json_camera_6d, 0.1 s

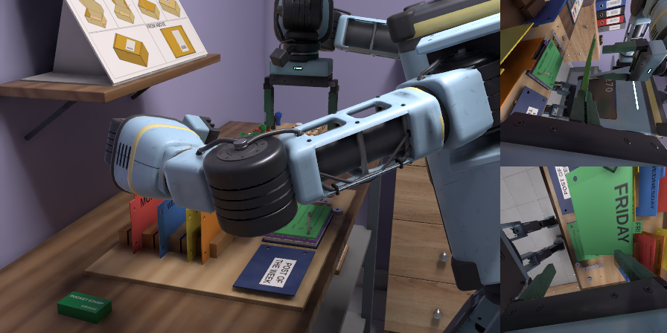R 96 -86 1127, 1 95 31, -95 -9 31, 109. L -20 -18 1037, 81 8 58, 38 -83 -40, 1. Base. Camera 1357, 0 -95 -31
{"right": {"position": [0.096, -0.086, 1.127], "rotation": [-0.320, 0.294, -0.900, -0.947, -0.094, 0.306], "gripper": 0.109}, "left": {"position": [-0.020, -0.018, 1.037], "rotation": [-0.449, -0.546, 0.707, 0.377, -0.833, -0.404], "gripper": 0.001}, "base": [0.000, 0.000, 0.000]}

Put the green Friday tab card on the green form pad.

{"right": {"position": [0.096, -0.086, 1.126], "rotation": [-0.320, 0.294, -0.901, -0.947, -0.094, 0.306], "gripper": 0.109}, "left": {"position": [0.011, -0.028, 1.074], "rotation": [-0.484, -0.449, 0.751, 0.237, -0.893, -0.382], "gripper": 0.000}, "base": [0.000, 0.000, 0.000]}
